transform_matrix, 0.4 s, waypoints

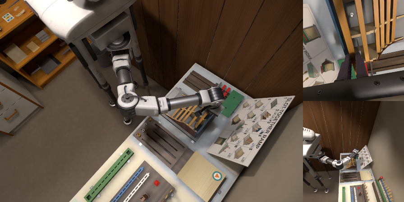R 757 137 147, -1 11 -99, -99 -11 0, 11. Base. Camera 871 -258 1106, -35 20 -91, 67 74 -9
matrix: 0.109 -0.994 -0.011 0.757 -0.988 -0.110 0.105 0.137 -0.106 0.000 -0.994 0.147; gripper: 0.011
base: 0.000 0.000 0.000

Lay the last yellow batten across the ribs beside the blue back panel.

matrix: 0.110 -0.994 -0.013 0.760 -0.989 -0.110 0.100 0.130 -0.101 0.001 -0.995 0.127; gripper: 0.008
